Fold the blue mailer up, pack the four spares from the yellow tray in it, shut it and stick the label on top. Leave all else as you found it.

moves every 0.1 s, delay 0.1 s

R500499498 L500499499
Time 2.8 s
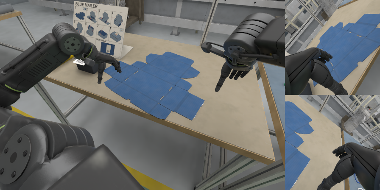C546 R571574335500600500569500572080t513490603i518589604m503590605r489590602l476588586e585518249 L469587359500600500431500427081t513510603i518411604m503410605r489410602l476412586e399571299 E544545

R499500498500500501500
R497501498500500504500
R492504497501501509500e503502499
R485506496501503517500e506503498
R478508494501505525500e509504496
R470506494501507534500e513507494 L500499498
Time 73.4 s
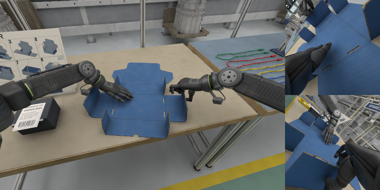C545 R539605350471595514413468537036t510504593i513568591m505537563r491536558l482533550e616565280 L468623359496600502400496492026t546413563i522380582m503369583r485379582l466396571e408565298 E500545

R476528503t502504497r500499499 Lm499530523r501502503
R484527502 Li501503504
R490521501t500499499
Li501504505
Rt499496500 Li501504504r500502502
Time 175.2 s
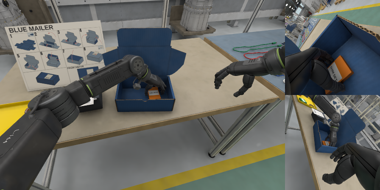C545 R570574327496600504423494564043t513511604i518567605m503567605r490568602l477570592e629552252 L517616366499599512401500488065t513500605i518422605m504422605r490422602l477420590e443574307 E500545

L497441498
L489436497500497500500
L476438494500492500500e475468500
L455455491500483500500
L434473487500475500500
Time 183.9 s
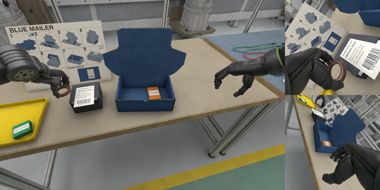C545 R570574327496600504423495564043t513511604i518567605m503567605r490568602l477570592e630553253 L426592346487599501488499401056t513493604i518425605m503425605r490432602l477430592e381541263 E500545

L567494504500544499500e518488528
L571495505500543499500e523487534
L574497505500540499500e528488539
L575498505500537498500t502479497i498514499m501508499e531492541
L575500504500535498500e534496542
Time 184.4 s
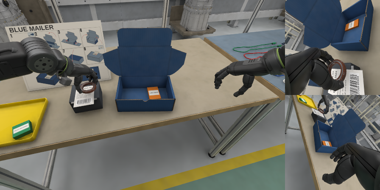C545 R570574327496600504423495564043t513511604i518567605m503567605r490568602l477570592e630553253 L451589348489599507436499423056t513493604i518425605m503425605r490432602l477430592e387536273 E500545

L574501504500533498500e538499543
L574501504500533499500e542503543
Re500497500 L573502505500532499500e544508542
L569507504500530499500e545513540
L562515504500527499500e544517536
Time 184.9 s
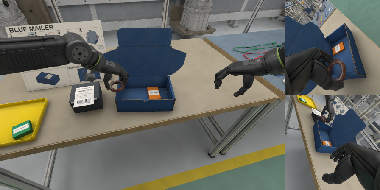C545 R570574327496600504423495564043t513511604i518567605m503567605r490568602l477570592e629552253 L479590350494599511410499457056t514494604i517425605m503426605r490432602l477430592e402535289 E500545

L545528502500520499500
L527540501
L513547500
L504550499501502499500t500478498i500513500
L501545499e505522506
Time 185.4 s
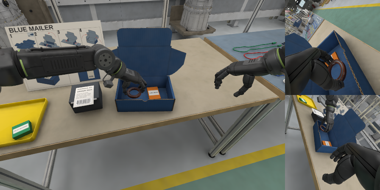C545 R570574327496600504423494564043t513511604i518567605m503567605r490568602l477570592e629552252 L494602352496599511403499478056t514494604i517425605m503426605r490432602l477430592e413543299 E500545

L500538498e503519504
L500530498e503514503
L499523499e502511502
L499515499
L499508499
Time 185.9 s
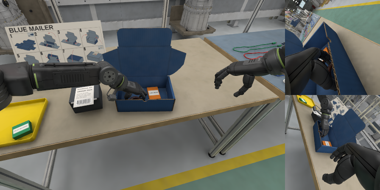C545 R570574327496600504423494564043t513511604i518567605m503567605r490568602l477570592e629552252 L494615351497599512402500478056t513494605i518425605m504426605r490432602l477430592e415550301 E500545

hold
hold
hold
Lt500484499i499510500m501506500
Lt500494500i500503500m500502500
Lt500501500i500499500m500499500r500499500
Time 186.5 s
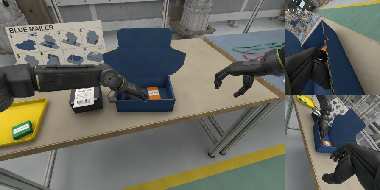C545 R570574327496600504423494564043t513511604i518567605m503567605r490568602l477570592e629552252 L494617351497599512402500478056t513494605i517425605m504425605r490432602l477430592e415551301 E500545

Lt500501500m500499500r500498500l500498500
Lt500501500i500498500m500498500r500497500
Lt500502500i500498500m500498500r500497500
Lt500507500i500494500m500495500r500493500l500494499
Lt500507500i500494500m500495500r500489500l500490497
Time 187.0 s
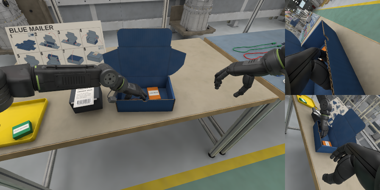C545 R570574327496600504423494564043t513511604i518567605m503567605r490568602l477570592e629552252 L494617351497599512402500478062t513497605i518422605m504423605r490428602l477428592e415551301 E500545

Li500497500
hold
L499499499l500497499
hold
L499496499
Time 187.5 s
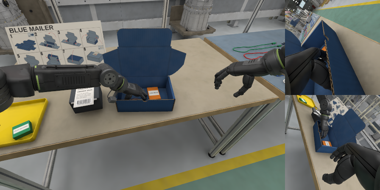C545 R570574327496600504423494564043t513511604i518567605m503567605r490568602l477570592e629552252 L494617351497599512402500478073t513504605i518418605m504418605r490418602l477418589e415551301 E500545

L499486499
L500473499
L500457499
L498444498e496474494
L493437497500498500500e492469490
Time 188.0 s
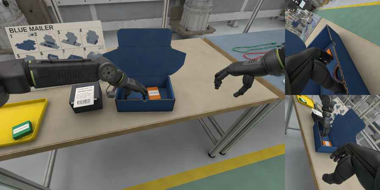C545 R570574327496600504423494564043t513511604i518567605m503567605r490568602l477570592e629552252 L494609351497599512402500478073t513503605i518418605m504418605r490418602l477417589e414548300 E500545

L484437494500494500500
L464452488499487500500
L444470481499479500500
L428487477499474500500e446487452
L421496474500471499500e444494445
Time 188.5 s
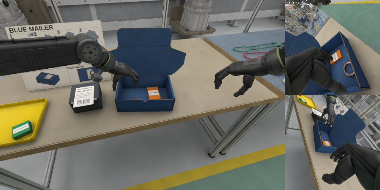C545 R570574327496600504423494564043t513511604i518567605m503567605r490568602l477570592e629552252 L483589348495599511407500464073t513503605i518418605m504418605r490418602l477417589e406537293 E500545

L419499473500470500500e446502441
L419501473500469500500e450510439
L418502473499467500500e455516437
L419504473499465500500
L421505474499462500500
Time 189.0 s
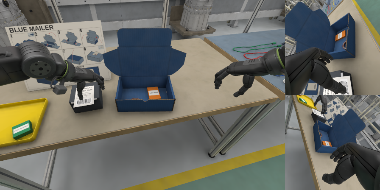C545 R570574327496600504423494564043t513511604i518567605m503567605r490568602l477570592e630552253 L452589339492599509428501430073t513503605i518418605m504418605r490418602l477417589e386538271 E500545

L425507475499460500500
L430508477499458501500
L433508478499458501500
L436508480499457501500
L438509480499457501500
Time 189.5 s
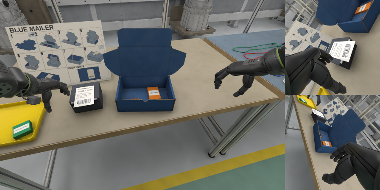C545 R570574327496600504423494564043t513511604i518567605m503567605r490568602l477570592e630552253 L425592330489599503473500404073t513503605i518418605m504418605r490418602l477417589e375549249 E500545

L439510480499457501500
L441509481500458501500
L451507484500465501500
L462506488500473501500
L471505490499480501500
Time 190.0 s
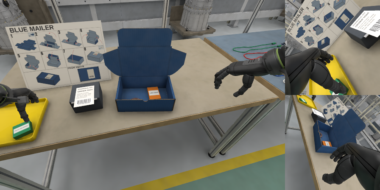C545 R570574327496600504423494564043t513511604i518567605m503567605r490568602l477570592e630552253 L403595323489599497525500403073t513503605i518418605m504418605r490418602l477417589e373557238 E500545

L476504492499483501500
L478503492500485501500
L478507493500485501500
L475518492500483501500
L476526492500483500500
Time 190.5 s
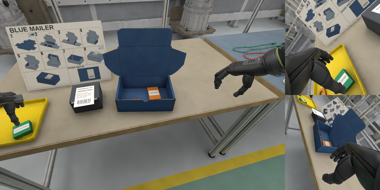C545 R570574327496600504423495564043t513511604i518567605m503567605r490568602l477570592e630552253 L394597320490599494546500411073t513503605i518418605m504418605r490418602l477417589e373559234 E500545

L482522493500487500500
L490513495
Le499493501
hold
hold
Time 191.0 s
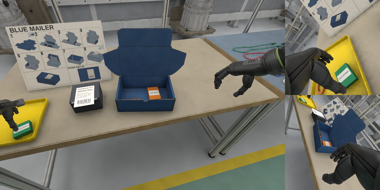C545 R570574327496600504423495564043t513511604i518567605m503567605r490568602l477570592e630552253 L388603318491599493558500419073t513503605i518418605m504418605r490418602l477417589e373559233 E500545

hold
hold
hold
hold
L500510499
L500521499
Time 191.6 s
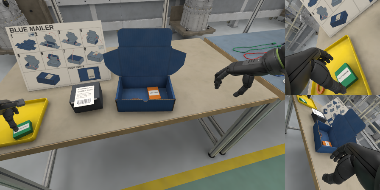C545 R570574327496600504423495564043t513511604i518567605m503567605r490568602l477570592e630552253 L388603318491599493558500419073t513503605i518418605m504418605r490418602l477417589e373558233 E500545

L500528499
L501529499500499500500
L501527499
L501525498
L500517498
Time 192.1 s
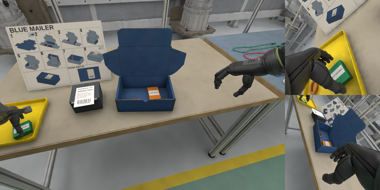C545 R570574327496600504423495564043t513511604i518567605m503567605r490568602l477570592e630552253 L388612318490599493558500419073t513503605i518418605m504418605r490418602l477417589e373558234 E500545

L500510498
hold
hold
hold
hold
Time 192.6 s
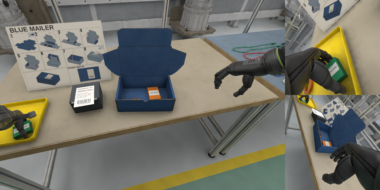C545 R570574327496600504423495564043t513511604i518567605m503567605r490568602l477570592e630552253 L388617318490599493559500419073t513503605i518418605m504418605r490418602l477417589e373558234 E500545

Lt500496500i500505500m500505500r500505500l500503501
hold
Lt500496500m500505500r500505500
Lt500496500i500505500m500505500r500505500l500503502
Lt499496500i500505500m500505500r500505500l500508502
Lt499496500i500505500m500505500r500505500l500510502
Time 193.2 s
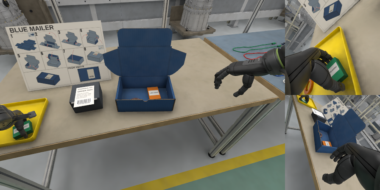C545 R570574327496600504423495564043t513511604i518567605m503567605r490568602l477570592e630552253 L388617318490599493559500419061t513498605i518423605m504425605r490425602l477422590e373558234 E500545

Lt500496500i500506500m500505500r500505500
Li500506500m500505500r500505500l500505500
Lt500501500m499500500r500501500l500505500
Li500506500m500499500r500499500l500505500
Ll500505500
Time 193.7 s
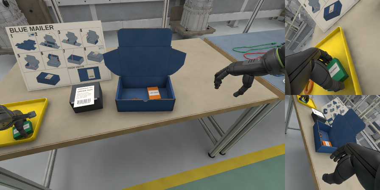C545 R570574327496600504423495564043t513511604i518567605m503567605r490568602l477570592e630552253 L388617318490599493559500419055t513496605i517429605m503429606r490430602l477434592e373558234 E500545

Lt500501500i500502500l500505500
Lt500492500i500504500m500503499r500501500l500497500
Lt501484499i500508500m500505499r500502500
Lt501478498i500512499m500506499r500503500
Lm500506499
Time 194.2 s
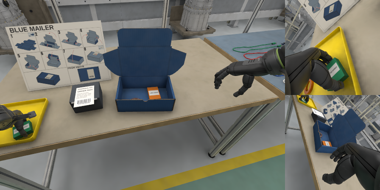C545 R570574327496600504423495564043t513511604i518567605m503567605r490568602l477570592e630552253 L388617318490599493559500419052t513494605i517430605m504430605r490429602l477434592e373558234 E500545

Lt500479497i500515498m500508499r500503500l500502500
hold
Lm500508499
Lr500503500
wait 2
L500486499
L502471500500501500500
L507454503500506500500
L516445506500512500500
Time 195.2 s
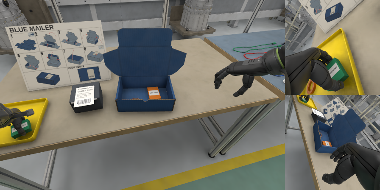C545 R570574327496600504423495564043t513511604i518567605m503567605r490568602l477570592e630552253 L388613318490599493558500419051t513494604i517431605m503431605r489431602l477435592e373558234 E500545

L530451513500522500500
L544462519500532500500
L553475523500539500500
L557482525500542500500
L558485525501543500500
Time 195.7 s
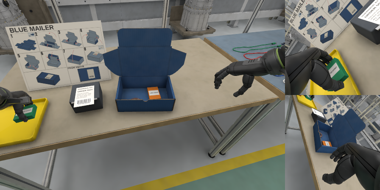C545 R570574327496600504423495564043t513511604i518567605m503567605r490568602l477570592e630552253 L402597324488599496528499404051t513494604i517431605m503431605r489431602l477435592e373556237 E500545

L559487525501543500500
L559488525501544500500e508488536
L560488526500544500500e510487542
L561488527501544499500e513483544
L564489528501543499500e517484549
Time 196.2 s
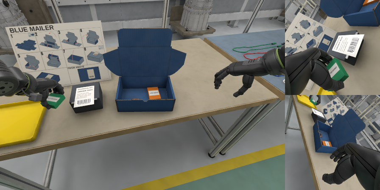C545 R570574327496600504423495564043t513511604i518567605m503567605r490568602l477570592e630552253 L424593335487599503471499404051t513494604i517431605m503431605r489431602l477435592e375553250 E500545

L566491529501541499500
L567493530501538499500
L567496530501534499500t499478498i500513499
L566498530501531499500
L565499529501528499500
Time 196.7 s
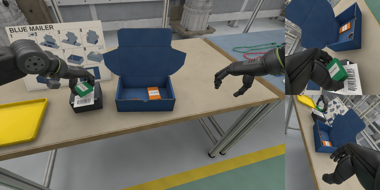C545 R570574327496600504423495564043t513511604i518567605m503567605r490568602l477570592e630552253 L449590346491599508427499432051t513494604i518431605m503431605r489431602l477435592e383547270 E500545

L565500529501526499500
L565501528500526499500e549499551
L565501528500525500500e554501549
L565501529501525500500
L563502528501525499500t501477497
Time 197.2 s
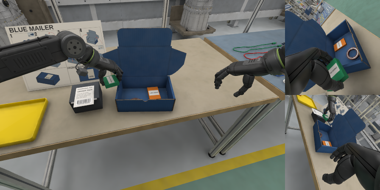C545 R570574327496600504423495564043t513511604i518567605m503567605r490568602l477570592e630552252 L473590357495599510408499461051t512495605i518431605m503431605r489431602l477435592e400546290 E500545

L558510526501523499500
L549519521501519499500
L533531514501513500500
L519540508e524522511
L507546503e512522505
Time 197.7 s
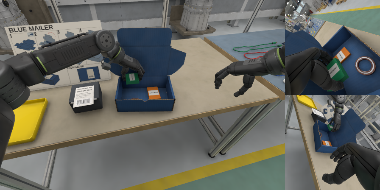C545 R570574327496600504423494564043t513511604i518567605m503567605r490568602l477570592e629552252 L492596366498599511401499487051t512494604i518431605m503431605r489431602l477435592e421552304 E500545

L501548500
L499543499
L499535499
L500527499
L499521499t502477497i499513498
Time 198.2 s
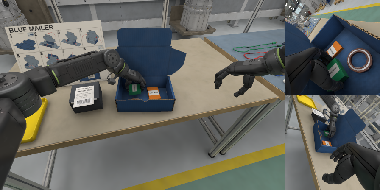C545 R570574327496600504423494564043t513511604i518567605m503567605r490568602l477570592e629552252 L494612367498599512401499488051t512494604i518431605m503431605r489431602l477435592e424560305 E500545

L499514499
hold
hold
hold
Lt501483499i500510499m500505499
Lt500494500i500503500m500502500r500501500
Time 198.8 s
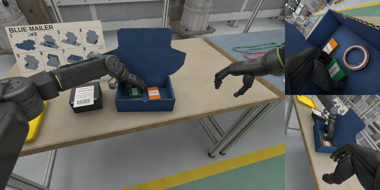C545 R570574327496600504423494564043t513511604i518567605m503567605r490568602l477570592e629552252 L494617367498599512401500488051t513494605i517431605m503431605r489431602l477435592e424563305 E500545

Lt500501500i500499500m500499500r500499500l500499500
Lt500501500m500498500r500498500l500498500
Lt500501500i500498500m500498500r500497500l500497500
Lt500502500i500497500m500497500r500497500l500497500
Lt500505500i500492500m500493500r500493500l500493500
Li501490500m500493500r500493500l500490499
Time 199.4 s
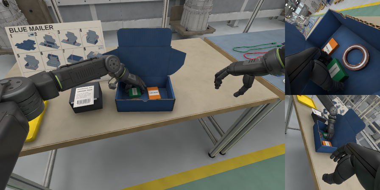C545 R570574327496600504423494564043t513511604i518567605m503567605r490568602l477570592e629552252 L494617367498599512401499488057t513498605i517429605m503428605r489428602l477432592e424563305 E500545

Lt499501500i501490500
Ll500496499
Ll500497499
Lt500499500i500502500
L499496499i500503500
L499485499i500503500
L499470499i500502500
